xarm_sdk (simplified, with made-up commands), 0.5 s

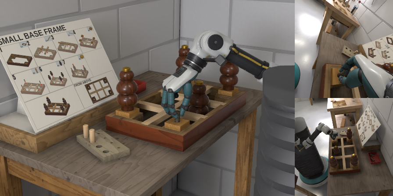R 384 -218 94, 0 0 -100, 77 64 0, 8, tips 15 34 124, 24 57 125, 6 56 125, -10 42 56, -22 42 51. Base. Camera 178 949 566, 23 -91 -34, -97 -24 -1
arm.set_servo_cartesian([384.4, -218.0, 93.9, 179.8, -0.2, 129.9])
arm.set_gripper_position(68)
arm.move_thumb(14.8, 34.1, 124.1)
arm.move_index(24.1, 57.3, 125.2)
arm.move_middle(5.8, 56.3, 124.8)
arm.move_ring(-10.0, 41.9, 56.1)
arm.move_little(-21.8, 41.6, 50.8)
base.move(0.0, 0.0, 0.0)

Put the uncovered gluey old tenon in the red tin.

arm.set_servo_cartesian([384.9, -218.4, 97.3, 180.0, 0.2, 143.6])
arm.set_gripper_position(0)
arm.move_thumb(16.3, 42.8, 121.6)
arm.move_index(22.9, 52.5, 123.8)
arm.move_middle(6.3, 52.7, 123.2)
arm.move_ring(-10.1, 42.5, 55.6)
arm.move_little(-21.3, 41.2, 51.1)
base.move(-0.1, 0.0, 0.0)
